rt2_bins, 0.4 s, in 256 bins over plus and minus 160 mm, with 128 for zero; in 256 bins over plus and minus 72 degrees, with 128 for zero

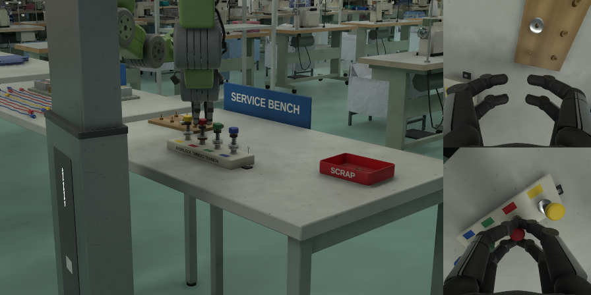R 291 177 920, 0 0 -100, 37 93 0, 0, tips 19 -2 145, 18 5 146, -18 3 145, -18 -4 145. L 402 396 929, 0 0 -100, 91 42 0, 28, tips 18 22 130, 18 -22 131, -18 -21 130, -18 22 130. Base. Camera -567 -1415 1313, 49 84 -25, 86 -50 0

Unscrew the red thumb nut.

0 128 128 128 127 128 212 255 128 131 125 128 125 123 128 125 123 128 132 123 128 128 128 128 128 128 198 128 128 128 128 128 128 128 128 128 128 128 128 128 128 128
